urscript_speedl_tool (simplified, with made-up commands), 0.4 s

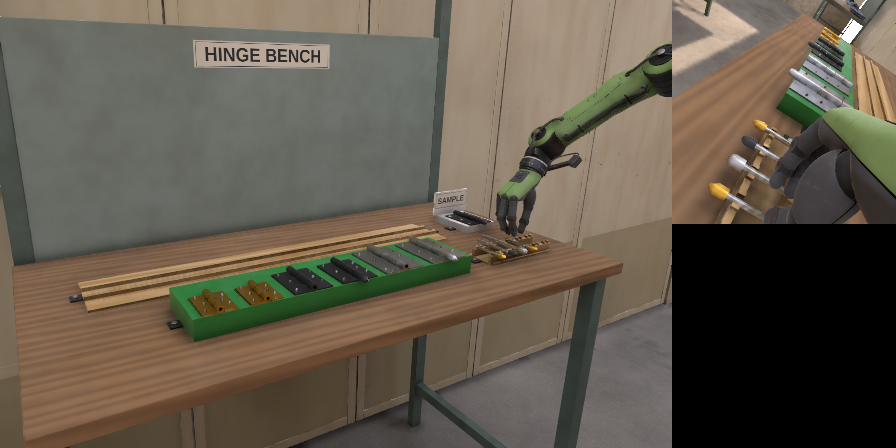R 431 371 1196, 2 100 -6, -85 -1 -52, 17, tips 15 31 125, 23 63 126, 6 63 125, -10 40 66. Base. Camera 431, 1 29 96, 100 -2 0

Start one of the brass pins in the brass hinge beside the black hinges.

speedl(in_tool([0.009, -0.009, 0.052, 0.02, -0.09, 0.00]), a=5)
rq_move(211)
set_thumb([0.000, 0.000, 0.000])
set_index([0.000, 0.000, 0.000])
set_middle([0.000, 0.000, 0.000])
set_ring([0.000, 0.000, 0.000])
set_base([0.000, 0.000, 0.000])
